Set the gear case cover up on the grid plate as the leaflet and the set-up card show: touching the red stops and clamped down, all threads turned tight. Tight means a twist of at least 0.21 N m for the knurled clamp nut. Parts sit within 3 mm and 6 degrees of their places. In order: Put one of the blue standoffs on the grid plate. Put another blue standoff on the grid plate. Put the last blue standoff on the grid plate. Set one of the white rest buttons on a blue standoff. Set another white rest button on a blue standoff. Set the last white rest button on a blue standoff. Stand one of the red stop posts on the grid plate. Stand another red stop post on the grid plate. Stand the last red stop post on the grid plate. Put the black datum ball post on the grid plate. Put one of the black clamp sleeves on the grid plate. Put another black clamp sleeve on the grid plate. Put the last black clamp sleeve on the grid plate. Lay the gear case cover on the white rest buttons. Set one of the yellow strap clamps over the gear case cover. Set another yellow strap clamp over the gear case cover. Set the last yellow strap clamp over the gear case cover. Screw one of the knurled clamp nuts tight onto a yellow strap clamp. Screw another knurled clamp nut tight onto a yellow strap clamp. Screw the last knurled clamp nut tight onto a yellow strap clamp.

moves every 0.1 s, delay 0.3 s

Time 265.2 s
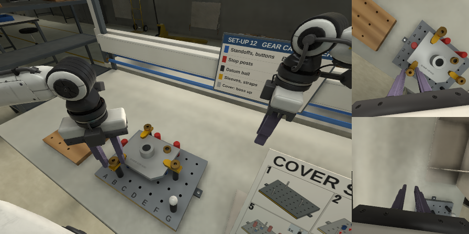C542 R558587323500600500449500414027e600519261 L452602313500600500588500548035e379542298

L501500500500445499465
L500500500500466499500
hold
L500500500
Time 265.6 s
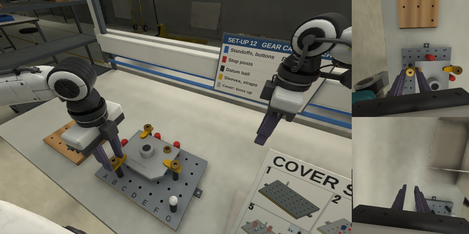C542 R558588323500600500449500414027e600520261 L452602313500600500520500598035e379542298

L500500500500500500500
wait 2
L500500500500525500500
L500500500500550500500
L500500500500558500500
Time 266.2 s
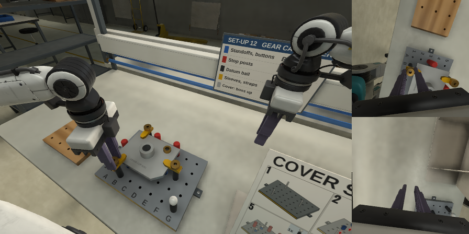C542 R558588323500600500449500414027e600520261 L452602313500600500509500600027e379542298

L500500500500558500500
L500500500500559500500e500497501
L500500501500559500500
L501500501500559500500
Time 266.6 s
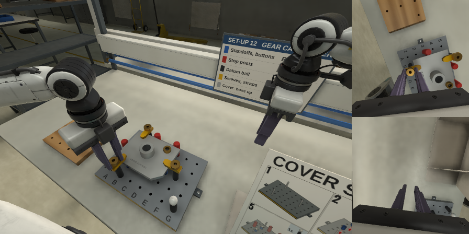C542 R558588323500600500449500414027e600520261 L452602313500600500571500570027e379542298

L501500501501559500500
L501500501500559500500
L501500501500559500500
L501500501500559499500
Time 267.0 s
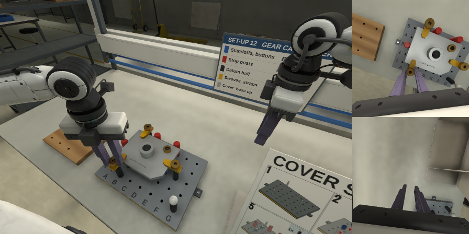C542 R558587323500600500449500414027e600519261 L452602313500600500597500477027e379542298

L502500501500559499500e499497500
L502500500500559499500
L502500500500559499500
L502500500500559499500
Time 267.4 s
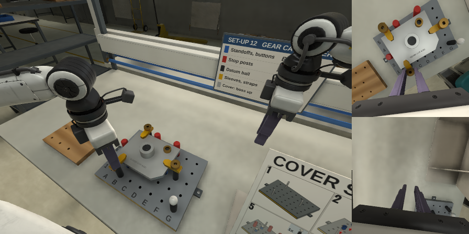C542 R558587323500600500449500414027e600519261 L452602313499600500543500410027e379542298

L502500500500559499500
L502500500500559499500
L502500499500559499500
L502500499499559500500
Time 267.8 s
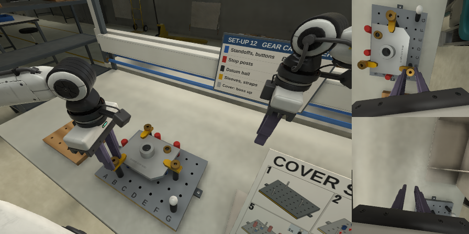C542 R558587323500600500449500414027e600520261 L452602313499600500467500406027e379542298

L502500499499559500500e499498501
L502500499499559499500
L501500499499559499500
L501500499500559500500
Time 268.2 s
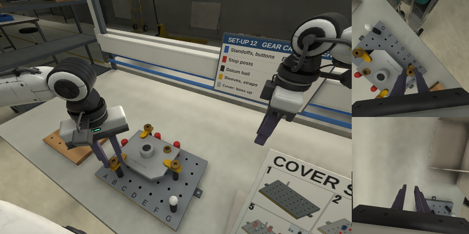C542 R558587323500600500449500414027e600520261 L452602313499600500403500477027e379542298

L501500499500559500500
L501500499500559500500
L500500499499555500510
L500500499499534500508
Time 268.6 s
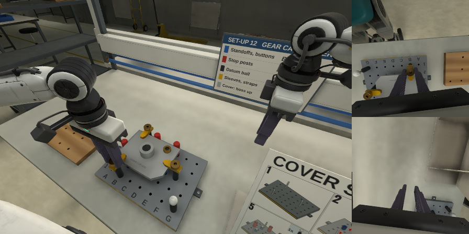C542 R558587323500600500449500414027e600519261 L452602313500600500421500562027e379542298

L500500499500512500500
hold
hold
hold
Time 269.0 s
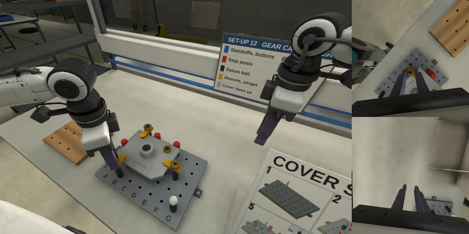C542 R558587323500600500449500414027e600519261 L452602313500600500464500593035e379543298

L500500500500496500500
L500500500500475500500e499496500
L500500500500453500500
L500500501500443500500
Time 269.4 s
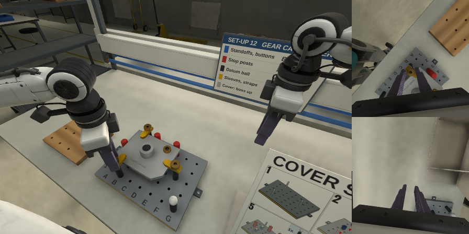C542 R558587323500600500449500414027e600519261 L452602313500600500463500593035e379543298

L500500501500441500500
L500500500500441500500
L500500500500441500500
L500500500500441500500
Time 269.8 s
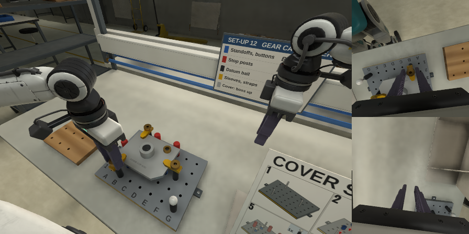C542 R558587323500600500449500414027e600520261 L452603313500600500407500537035e379542298

L500500500500441500500e499496500
L500500500500441500500
L500499500500441500500
L500500500500441500500
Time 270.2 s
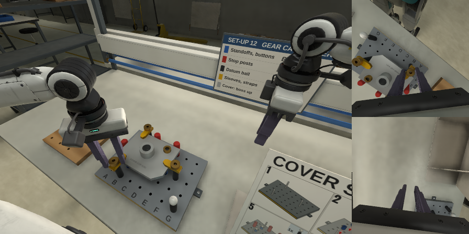C542 R558587323500600500449500414027e600520261 L452603313500600500408500461035e379543298

L500500500500441500500
L500500500500442500500
L500500500500442500500
L500500500499441500500
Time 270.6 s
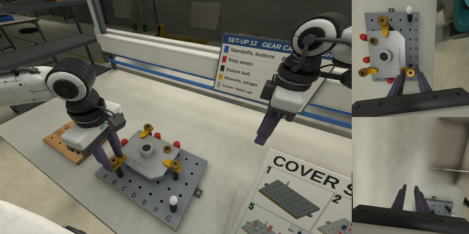C542 R558587323500600500449500414027e600520261 L452602313500600500484500401035e379542297

L500500500499441500500
L500500500500441500500e501497501
L500500500500441500500
L500500500500441500500
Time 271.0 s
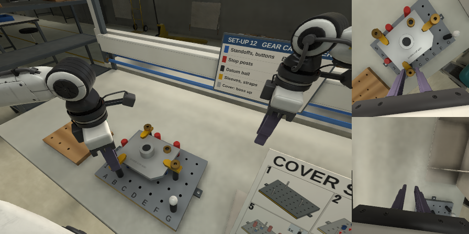C542 R558587323500600500449500414027e600519261 L452602313500600500567500426035e379542298

L500501500500441500500
L500500500500441500500
L500500500500441500500
L500500500500441500500
